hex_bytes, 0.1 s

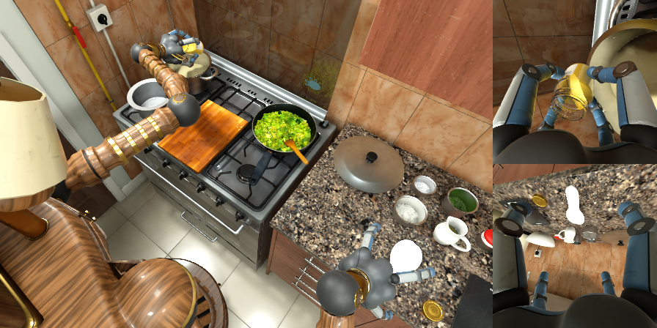R 346 810 198, 63 71 32, -5 -37 93, 195, tips 0 -110 179, 109 0 179, 0 109 179, -109 0 179. L -268 859 1229, 57 40 72, 38 65 -66, 65, tips 0 44 178, 40 0 178, -1 -40 178, -44 1 178. Camera 1946, -1 83 55, 100 1 0

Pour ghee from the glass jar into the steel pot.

800800800800800800000800800800800800800800800800800800800800800800800800800BE9800800800800800800800800800800800800
